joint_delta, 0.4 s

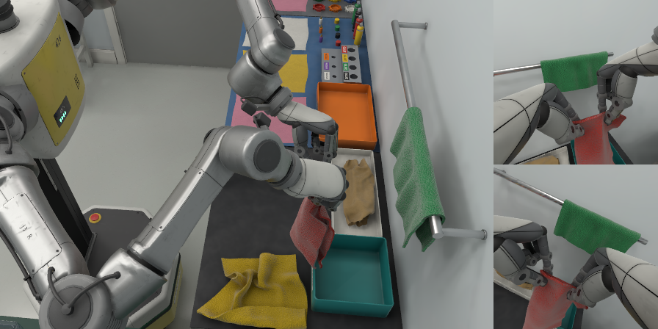R joints 57 61 -37 113 56 -77 62, 710 -251 335, 10 22 -97, 99 -3 10, 0, tips 17 39 135, 18 56 136, 7 49 68, -11 47 60. L joints 103 28 -86 81 -128 46 -77, 711 -184 333, 23 -50 -84, -96 2 -27, 0, tips 17 -39 135, 18 -57 136, 7 -49 68, -11 -47 60. Torso joints 702. Base. Camera 608 -766 1036, -5 64 -77, 100 7 0

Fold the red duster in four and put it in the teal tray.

R511500471495440491477500t503526490i504476490m500500501r500499500 L477486511525341509592500t503480493i504520491m500501501r500500500 B500500500
